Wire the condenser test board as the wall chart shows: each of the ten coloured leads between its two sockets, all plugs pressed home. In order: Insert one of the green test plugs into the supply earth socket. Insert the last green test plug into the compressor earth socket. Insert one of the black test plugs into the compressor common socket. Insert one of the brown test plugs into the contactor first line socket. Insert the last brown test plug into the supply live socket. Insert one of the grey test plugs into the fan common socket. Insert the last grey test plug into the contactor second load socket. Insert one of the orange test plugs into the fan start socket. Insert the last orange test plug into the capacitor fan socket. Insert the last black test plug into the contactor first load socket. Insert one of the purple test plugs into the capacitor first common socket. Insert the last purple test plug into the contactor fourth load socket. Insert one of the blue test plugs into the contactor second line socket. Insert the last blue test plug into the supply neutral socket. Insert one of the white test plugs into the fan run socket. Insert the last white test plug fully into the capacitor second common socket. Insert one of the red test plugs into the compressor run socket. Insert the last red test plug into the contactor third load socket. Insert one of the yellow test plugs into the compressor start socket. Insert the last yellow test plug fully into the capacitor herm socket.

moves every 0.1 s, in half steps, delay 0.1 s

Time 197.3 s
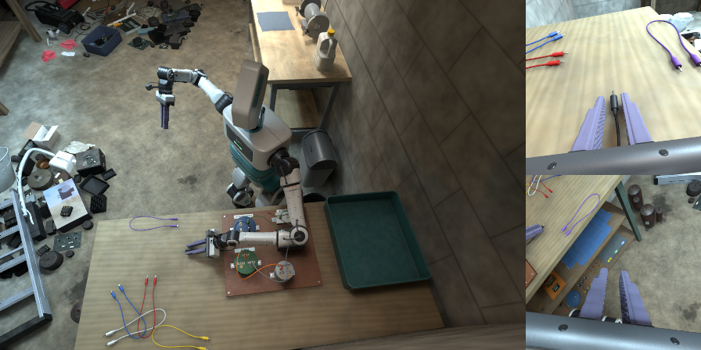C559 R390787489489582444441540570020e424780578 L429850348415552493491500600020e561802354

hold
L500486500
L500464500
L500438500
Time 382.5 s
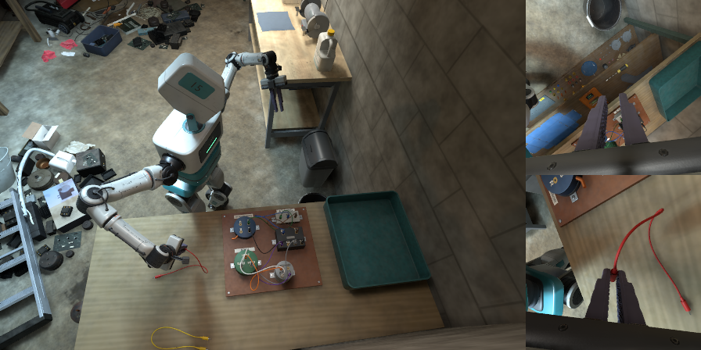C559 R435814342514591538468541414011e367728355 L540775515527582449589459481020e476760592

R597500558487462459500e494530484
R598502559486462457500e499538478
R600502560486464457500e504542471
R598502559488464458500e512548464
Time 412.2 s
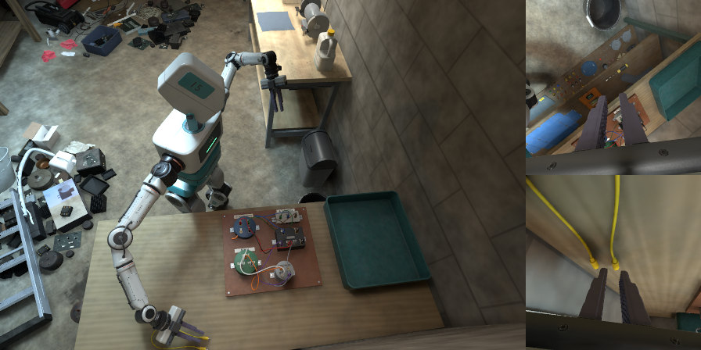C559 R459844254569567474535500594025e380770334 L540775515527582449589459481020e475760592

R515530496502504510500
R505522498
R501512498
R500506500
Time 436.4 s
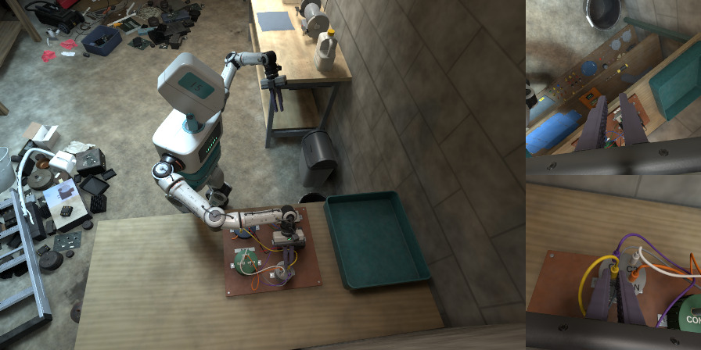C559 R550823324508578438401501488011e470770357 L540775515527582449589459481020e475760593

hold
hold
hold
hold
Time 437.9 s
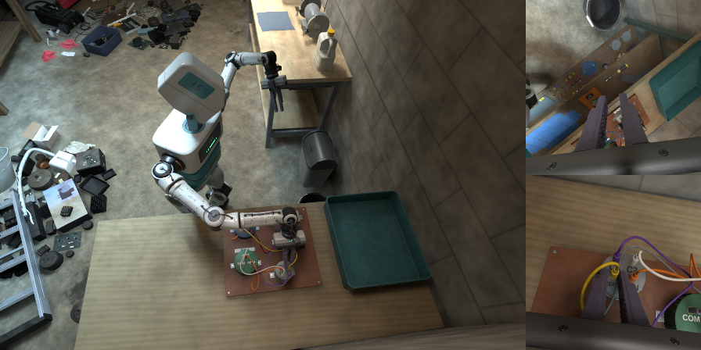C559 R550821324508583445401501487017e470768357 L540775515527582449589459481020e475760592

hold
R500500500500500500483
R498502499
R498504499
R498504499
hold
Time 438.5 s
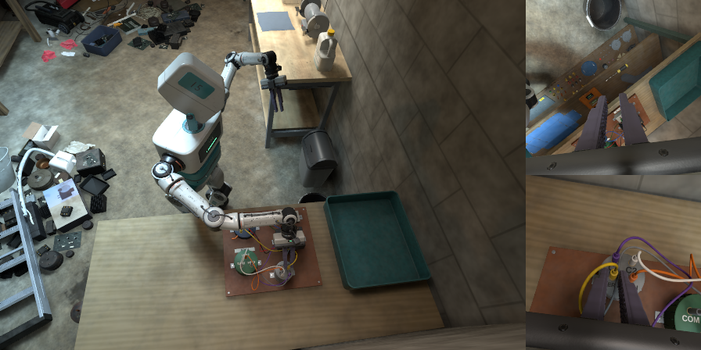C559 R550821323508583445401501487011e470768356 L540775515527582449589459481020e475760592

hold
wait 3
R499506502
R499510502
R499514502
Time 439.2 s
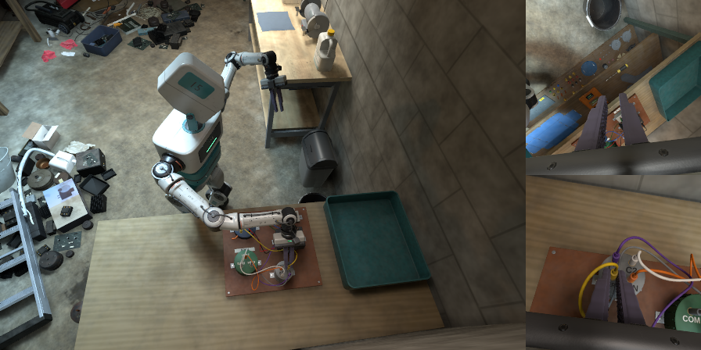C559 R550821323508583445401501487011e470768356 L540775515527582449589459481020e475760592

R498520504
R498524504
R498526504
R498530505
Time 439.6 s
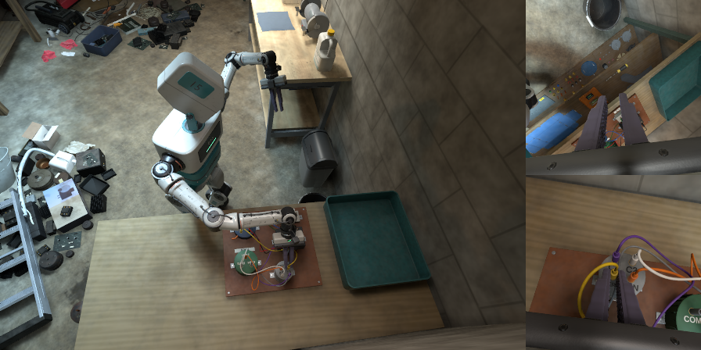C559 R550823324509582444401502487011e469770356 L539775515527582449589459481020e475760593

R498528505
R498532505
R499536506
R499542508
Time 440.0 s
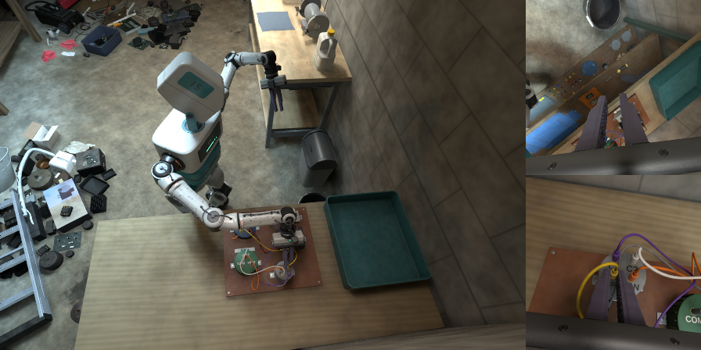C559 R550823324509581443401502487011e469770356 L539775515527582449589459481020e475760593

R499544508
R503504497502500501500
R503502497502500501500
hold
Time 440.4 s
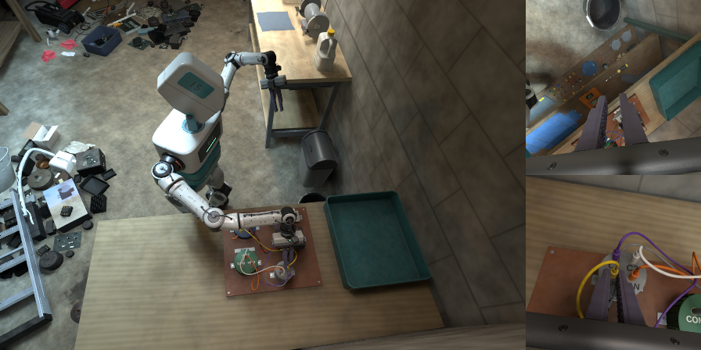C559 R550824324508581443401501487011e470770356 L540775515527582449589459481020e475760593

hold
hold
hold
R500502500500500500500
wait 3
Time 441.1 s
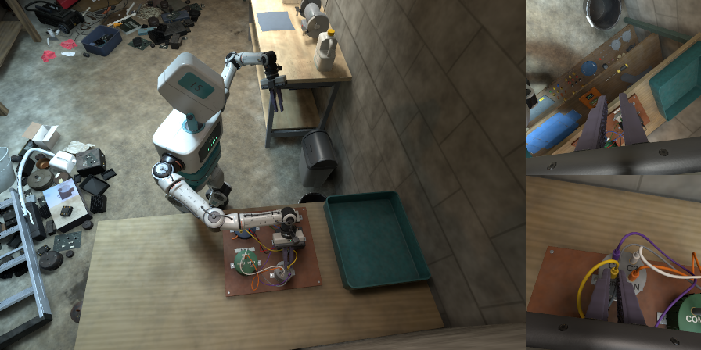C559 R550824324508582443401501487011e470770356 L540775515527582449589459481020e475760593

R500500500
hold
hold
hold
R500500500500500500510
R500500500500500500509
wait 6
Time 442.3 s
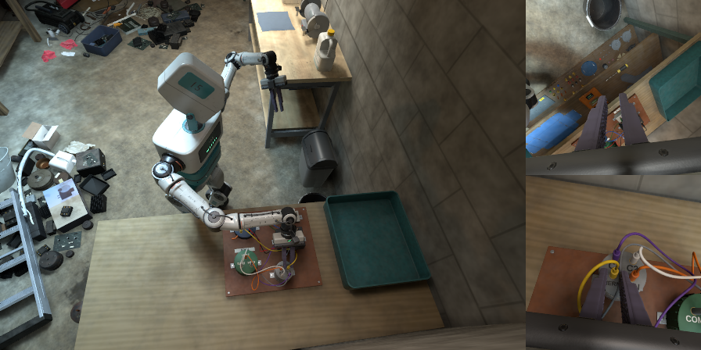C559 R550824324508582443401501487020e470770356 L540775515527582449589459481020e475760593

hold
R498486510
R498466525501500498500
R496440542
R493422554
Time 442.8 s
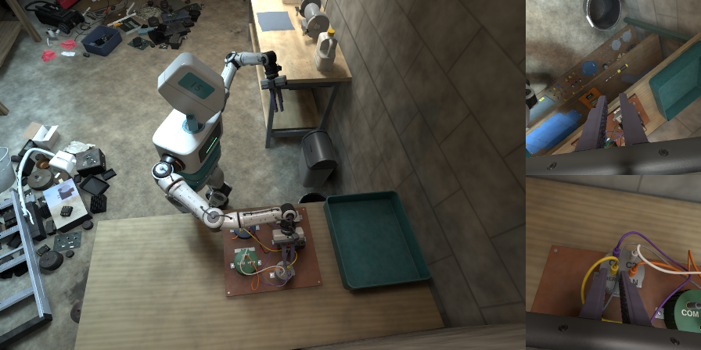C559 R550818327509582443401502487020e469769356 L540775515527582449589459481020e475760593

R493412556498496499500
R491408551497490501500e494454499
R481406533496476498500e472454474
R469406515495462498500
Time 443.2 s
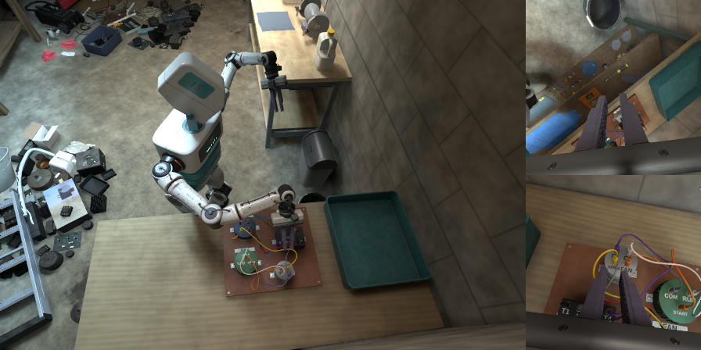C559 R548798339514581442402502480020e469760356 L540775515527582449589459481020e475759593

R448422499495456498500
R425442491495454498500
R412458487495454498500
R409466483495454498500
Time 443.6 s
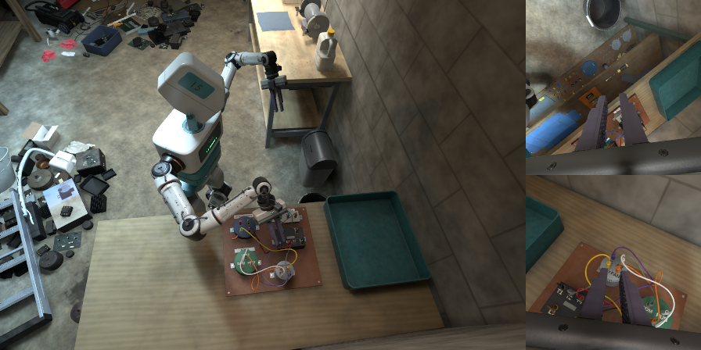C559 R534782339535577447414504448020e452755342 L540775515527582449589459481020e475759593

R407470483493454497500e361506449
R404472484493454497500
R404472484495454498500
R406472484495454498500
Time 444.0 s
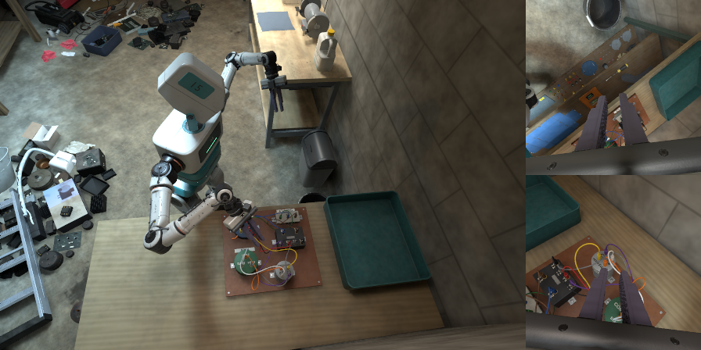C559 R511775335557572461441502419020e413759329 L540775515527582449589459481020e475760592

R417476485496462498500
R433482488496472498500
R459490493498482499500
hold
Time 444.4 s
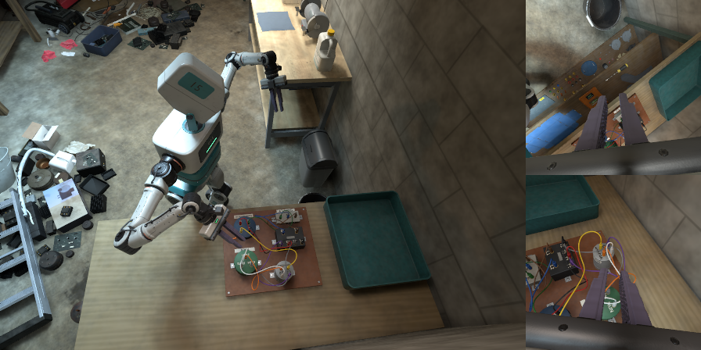C559 R496770333566570472461500408020e391763331 L540775515527582449589459481020e475760592

R498500499
hold
hold
hold
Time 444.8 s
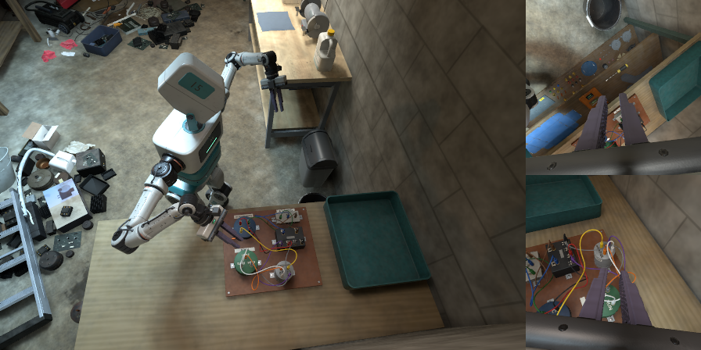C559 R496770333566570473462500408020e390763331 L540775515527582449589459481020e475760592

hold
hold
hold
hold
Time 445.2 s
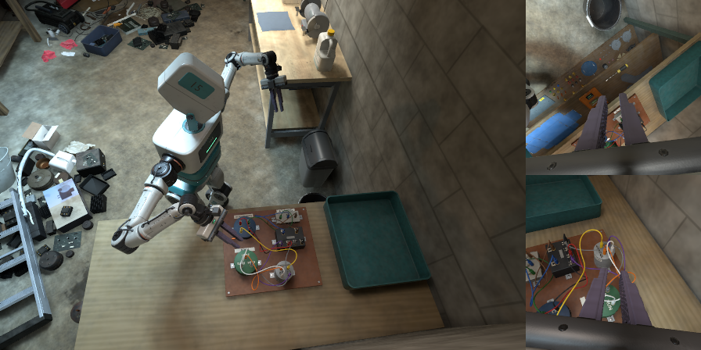C559 R496770333566570473462500408020e390763331 L540775515527582449589459481020e475760592

hold
hold
hold
hold
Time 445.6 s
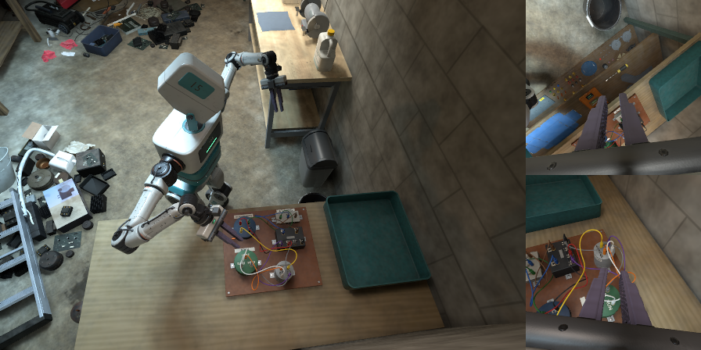C559 R496770333566570473462500408020e390763331 L540775515527582449589459481020e475760592

done
